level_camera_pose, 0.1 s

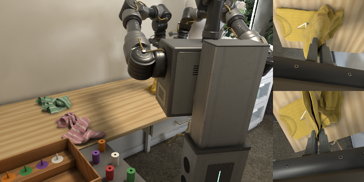R 276 363 1472, -19 98 -10, -49 -1 87, 6. L 168 361 1410, 13 99 9, -49 -2 87, 7. Base. Camera 1392, 1 39 92, 100 -4 0
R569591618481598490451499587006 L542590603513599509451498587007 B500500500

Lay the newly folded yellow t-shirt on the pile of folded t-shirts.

R569591621481597488443499582005 L544591603514599510443500582007
